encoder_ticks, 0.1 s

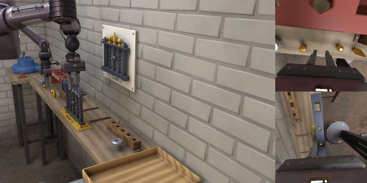R joints 106 42 -114 125 -72 2 71, 369 -147 1053, -1 0 -100, -99 -16 1, 26. L joints 87 93 -130 100 -48 -6 -75, 282 501 879, -1 0 -100, 18 -98 0, 29. Torso joints 869. Base. Camera 159 -1477 1458, 37 88 -31, 93 -38 3
3248,2527,747,3470,1228,2070,2860,26,3038,3102,572,3181,1502,1976,1194,29,869,0,0,2048

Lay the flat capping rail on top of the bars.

3240,2399,754,3416,1259,2086,2934,0,3038,3103,572,3182,1503,1975,1194,29,869,0,0,2048
